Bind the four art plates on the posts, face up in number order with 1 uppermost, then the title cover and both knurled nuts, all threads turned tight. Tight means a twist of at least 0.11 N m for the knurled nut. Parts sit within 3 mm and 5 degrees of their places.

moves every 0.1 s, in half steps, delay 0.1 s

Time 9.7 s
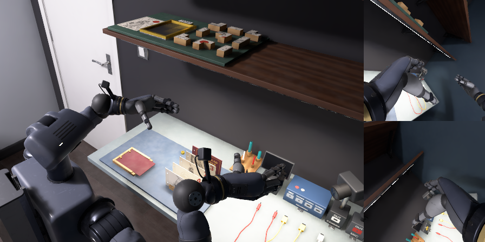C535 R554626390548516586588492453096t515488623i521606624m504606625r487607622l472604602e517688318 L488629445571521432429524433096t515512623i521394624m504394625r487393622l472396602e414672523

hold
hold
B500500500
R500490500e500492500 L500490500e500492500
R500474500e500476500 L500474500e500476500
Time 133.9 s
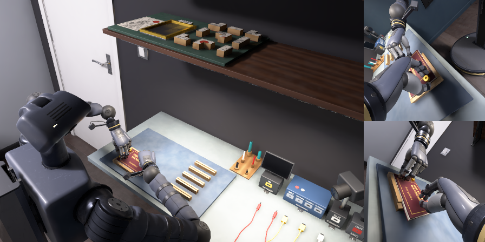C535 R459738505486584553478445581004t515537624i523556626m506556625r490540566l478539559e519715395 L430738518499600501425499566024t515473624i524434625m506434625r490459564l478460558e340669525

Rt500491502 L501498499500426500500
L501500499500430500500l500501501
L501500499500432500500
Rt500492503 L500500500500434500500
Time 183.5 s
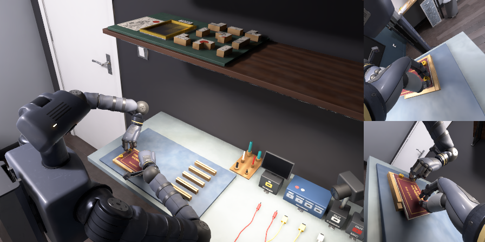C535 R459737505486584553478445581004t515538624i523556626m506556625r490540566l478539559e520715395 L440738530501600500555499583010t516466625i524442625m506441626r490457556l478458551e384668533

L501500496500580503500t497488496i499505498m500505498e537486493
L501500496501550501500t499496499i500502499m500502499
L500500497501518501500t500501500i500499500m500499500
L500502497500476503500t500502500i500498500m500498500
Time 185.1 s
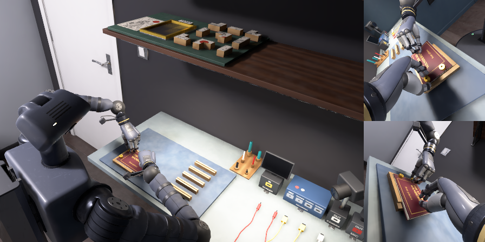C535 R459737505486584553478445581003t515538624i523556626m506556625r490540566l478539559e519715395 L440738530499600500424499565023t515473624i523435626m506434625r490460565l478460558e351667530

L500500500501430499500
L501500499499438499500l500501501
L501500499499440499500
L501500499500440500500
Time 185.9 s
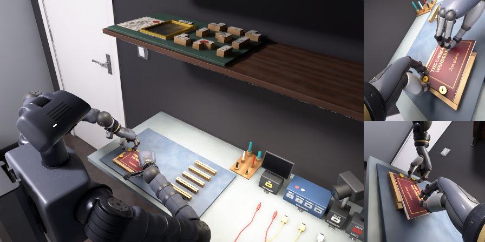C535 R459737504486584553478445581003t515538624i523556626m506556625r490540566l478539559e520715395 L440738529500600500405500469023t515473624i523435626m506434625r490460566l478461560e340667525

L501500501500406500500
Rt499491501 L503498503500398500500
L503500503500398500500
L503500503501408501500
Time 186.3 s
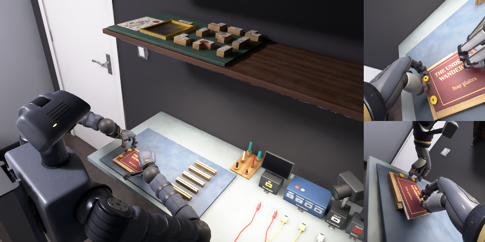C535 R459737504486584553478445581003t515538624i523556626m506556625r490540566l478539559e520715395 L440738530500600499446499416023t515473624i523435626m506434625r490460566l478461560e349673529

L501502501501430501500t500495500i500506500m500504500e573508515
hold
L500500500500496503500i500506499m500504500
Rt499492503 Lt500496500i500506499m500504500
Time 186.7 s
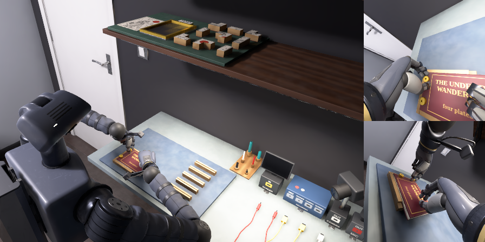C535 R459738505486584553478445581003t515538623i523556626m506556625r490540566l478539559e520715395 L440738530501600500492500400017t515469624i523439626m506437625r490460566l478461560e363676532

Rt499492503 Lt500498500i500501500m500504500
Lt499501500m500504500
Lt500496499i499503499m500501499r500500499l501500499
Lt500490497i499506498m500503498r500500497l501499498
Lt501489497l501500497
L500502500500512500500i499506498m500504498r500500497l501500497
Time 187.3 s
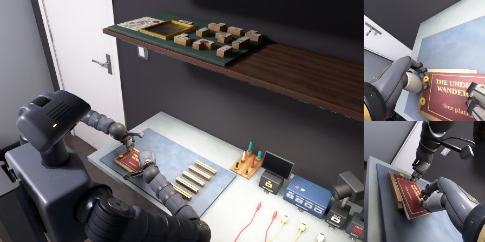C535 R459737504486584553478445581003t515538624i523556626m506556625r490540566l478539559e520715395 L440738530500600500491500400012t515467624i524441626m506440625r490460565l479461559e363675532

L500500500500540500500r500500497l501500497
L499500501500570500500r500500497
Rt499491502 L499500501500592500500r500500497l500500498
L500500500500600500500t500489497i499506498m500505498r500500497l500500498
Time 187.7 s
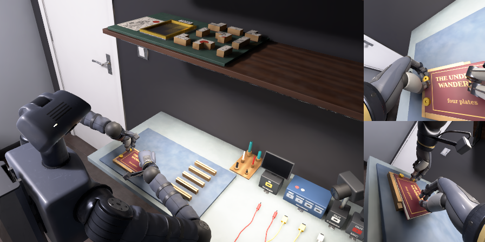C535 R459737504486584553478445581003t515538624i523556626m506556625r490540566l478539559e520715395 L440738530500600500463500407011t516467624i524441625m506440625r490460562l479461555e355674530

L500502500499598499500t500488496i499507498l500500498e434470477
L500502500499592499500t500487496i499508498m500506498r500499497l500499498e460456487
Rt499491501e500502497 L501500501499580499500e480460492
L501500501499568499500l500499499
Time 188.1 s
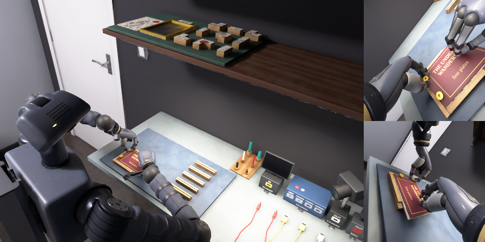C535 R459737504486584553478445581003t515538624i523556626m506556625r490540566l478539559e520715395 L440738529499600500411499454010t515466624i524442625m506440625r490460558l479460553e341668526

L501500501500564500500t501487496r500499499l500499499e503482500
Rt499490502 L500500503500562500500t501489497i498505498
L501500501500562500500t501491497i498504498m500504498r500499499l500499499
L501500501500562500500t500490497r499499499
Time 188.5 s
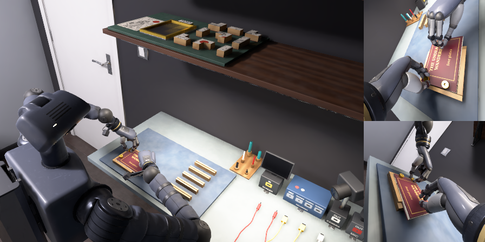C535 R459738504486584553478445581003t515538624i523556626m506556625r490540566l478539559e520715395 L440738530499600500400499502010t516466624i524442626m506440625r490459557l478459552e341664526

Rt499491502 L501500501500564500500t500489496i499506497m500505498r499498499
L501500501500576500500t500487496i499507498
L503500500500590500500m499506498e560512520
L503500500500602500500
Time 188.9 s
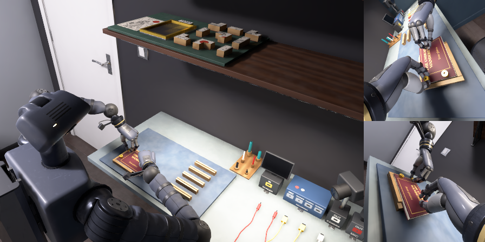C535 R459738505486584553478445581003t515538624i523556626m506556625r490540566l478539559e520715395 L440738530499600500413499549010t516466624i524442625m507440625r490457556l478458551e347666528

Rt500491503 L501500499500608500500i498507497e591504522
L501500499500608500500t499487496m500505498
L503500500499610501500
Rt500492502 L501500499500610503500e596502505
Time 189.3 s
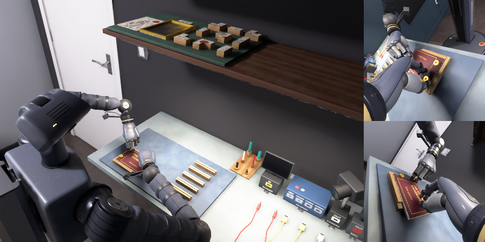C535 R459737505486584553478445581003t515538624i523556626m506556625r490540566l478539559e520714395 L440738530501600501472500596010t517467624i524442625m505441625r490457556l478458551e365667533

L503500497501610501500
L503500497501610501500e583492495
L501500499500610503500
L501500499500600503500
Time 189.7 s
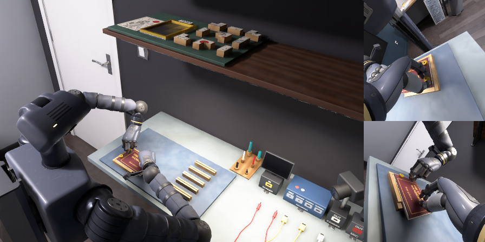C535 R459737505486584553478445581003t515538625i523556626m506556625r490540566l478539559e520714395 L440738530501600500550499586010t517467624i524442625m506441625r490457556l478458551e383667533

Rt499491502 L503500497503586503500t498488496i499506498m500504498e539486493
L501500499503560503500t499494498i500503499m500502499
L500500497501530501500t500501500i500499500m500499500
Rt499491501 L500500497500488500500t500502500i500498500m500498500
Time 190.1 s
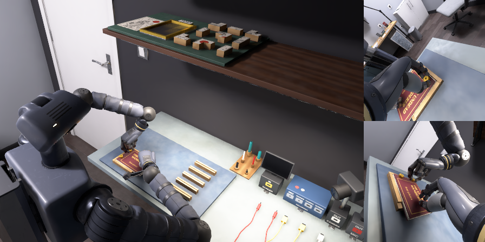C535 R459737504486584553478445581003t515538625i523556626m506556625r490540566l478539559e520714395 L440738530500600500591500542011t517467624i524441625m506441625r490457556l478458551e392665531

L500500500500450500500t499503500i499497500m500497500
L500500500500420503500t499504500i499497500m500496500e473512505
L500500500500400503500
L499500501500392500500i500497500m500498500r500501502l500501501e438506508
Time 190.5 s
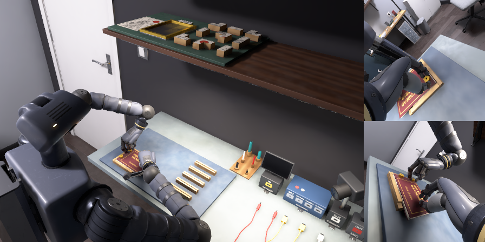C535 R459738504486584553478445581003t515538624i523556626m506556625r490540566l478539559e520715395 L440738530500600500574500567017t517470624i524438625m506438625r490457556l478458551e389667532

L497502503500392500500t499500500m500498500r501503503l501503503
L499500501500392500500t499500500i500498500r500502506l500501504
L500500500500390500500r500501504l501501503e402500497
L499500501501390499500t499500500l500499504
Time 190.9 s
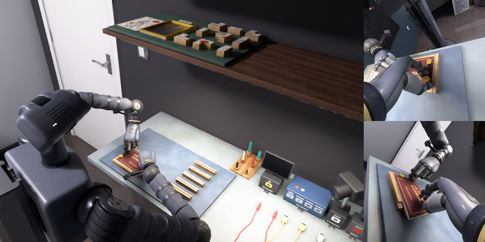C535 R459738505486584553478445581003t515538624i523556626m506556625r490540566l478539559e520714395 L440738530499600500502500600022t516472624i524435625m506435625r490460559l478461554e373669533

Rt499491503 L499500501501390499500m501499501r500500502l501501504e399490486
L499500499500392497500r500500502l501501504
Re500502500 L499500499501396499500r500500502e418482476
Rt500491502 L500502500500408500500r500500502
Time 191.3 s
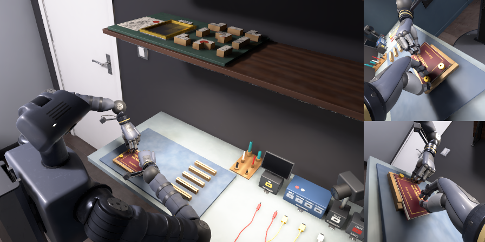C535 R459737504486584553478445581003t515538624i523556626m506556625r490540566l478539559e520714395 L440738530499600500428499569023t515472624i523434625m506434625r490460563l479461558e353667530

L501500499500424497500r500500502e458480483
L500500500501436499500r500500502
L500500500500440500500
L500502497497440500500e477512492
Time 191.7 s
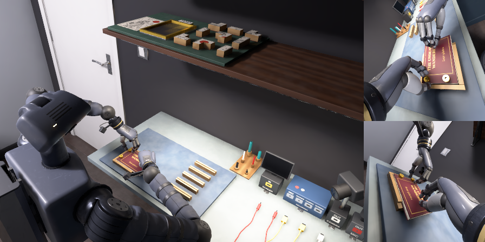C535 R459737504486584553478445581003t515538624i523556626m506556625r490540566l478539559e520714395 L440738530500600501401500517023t515472624i523434625m507434626r490460565l479461559e343662527

L501502499499440499500e483530495
L499500501500438500500e491530498
Re499506499 L500500503500432500500e501532501
L503500503501422501500e517544505
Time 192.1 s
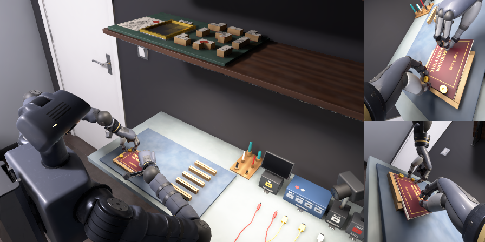C535 R459737504486584553478445581003t515538624i523556626m506556625r490540566l478539559e520714395 L440738529500600500404500472023t515472624i523434625m507434626r490460566l479461559e340666525

L503500503500410500500
L501502501500400500500
Rt499490501 L501500501500396500500
L501500501501404501500e592518525
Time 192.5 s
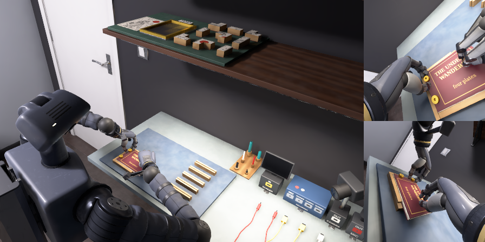C535 R459737504486584553478445581003t515538624i523556626m506556625r490540566l478539559e520714395 L440738530500600499441499419023t515472624i523434625m507434626r490460566l479461559e347674528

L501502501501422501500t500496500i500504500m500505500
Rt499490502 L501500501501456501500t500495500i500505500m500506500e551502509
L500502500500488503500i500505500m500506500
L499500501499502501500t500496500i500505500m500506500
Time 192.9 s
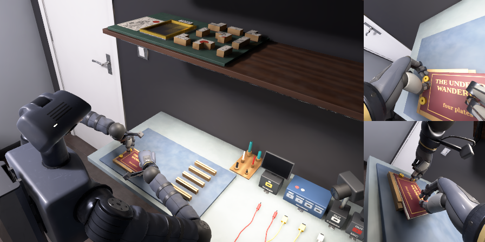C535 R459738505486584553478445581003t515538623i523556626m506556625r490540566l478539559e520715395 L440738530501600500492500400017t515469624i523437625m507437626r490460566l479461559e362677532

Lt500501500i500505500m500501499
Rt499491503 Lt500497499i500502499m499503498
Lt500491497i499503498m499505497r500500498l500499499
Lt501486496i499504498m499507497r500500497l501500497
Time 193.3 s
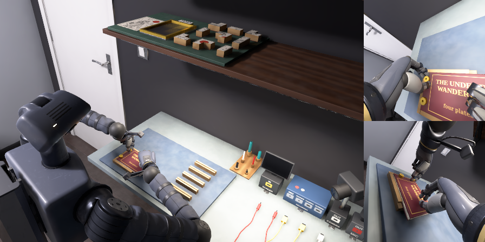C535 R459737505486584553478445581003t515538624i523556626m506556625r490540566l478539559e520715395 L440738530500600500491500400013t516469624i524441626m506440625r490460566l479461559e362677532

Lt500490497m500505498
L500500500500506500500r500500497l501500497
L501500501500532500500r500500497
L501500501500562500500l500500498
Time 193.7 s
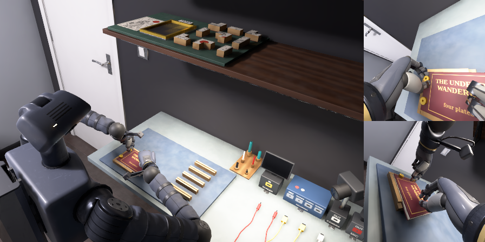C535 R459737504486584553478445581003t515538624i523556626m506556625r490540566l478539559e520715395 L440738530500600500486500401011t516467624i524440625m506440625r490460562l479461556e362677532

L500500500500586500500r500500497l500500498
L500500500500600500500e414476475
L500500500500600500500t500490497m500506498r500499497l500499498
L500502500499594499500t500488497i499505498l500499498e453462484
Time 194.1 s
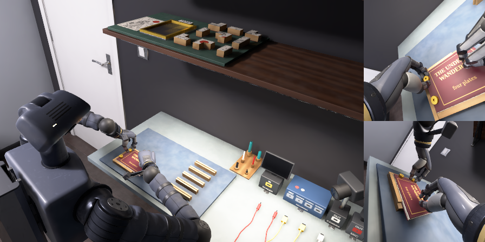C535 R459737505486584553478445581003t515538624i523556626m506556625r490540566l478539559e520714395 L440738530499600500429499430011t516467624i524441625m506440625r490460559l479461554e346673528

Re500504497 L500502500499584499500t500487496i499506498m500507497e476454491
L501500501499570499500r500499498l500499499
L501500501499564499500l500499499
L501500501501562499500r499499499
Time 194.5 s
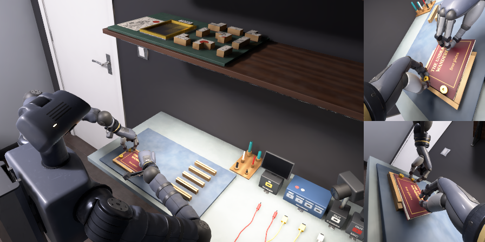C535 R459737504486584553478445581003t515538624i523556626m506556625r490540566l478539559e520714395 L440738530499600500402499481011t515467624i524441625m507440625r490459557l478459552e340666526

L501500501501562499500
Rt500490501 L501500501500564500500r499498499l500499499e523494508
L501500501500566500500
L503500500500576500500
